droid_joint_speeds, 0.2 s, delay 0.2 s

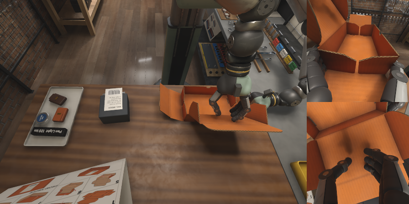R joints 112 11 -117 99 -58 -7 105, 605 1 174, 42 8 -90, 26 95 20, 30, tips 0 -24 145, 23 23 146, 0 23 147, -23 22 146. L joints 41 48 -63 77 -51 47 107, 499 126 40, -5 -97 -25, -100 5 1, 126, tips 0 84 139, 23 -87 139, 0 -85 139, -23 -84 140. Torso joints 786. Base. Camera 814 -270 612, -52 4 -86, 6 100 2

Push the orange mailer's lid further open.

[-0.26, -0.32, -0.13, -0.93, -0.08, 0.65, -0.47, 0.76, 0.000, 0.000, 0.000, 0.000, 0.000, 0.000, 0.000, 0.000, 0.000, 0.000, 0.000, 0.000, 0.00, 0.00, 0.00, 0.01, 0.00, -0.01, 0.00, 0.00, 0.000, 0.000, 0.000, 0.000, 0.000, 0.000, 0.000, 0.000, 0.000, 0.000, 0.000, 0.000, 0.000, 0.000, 0.000, 0.00]
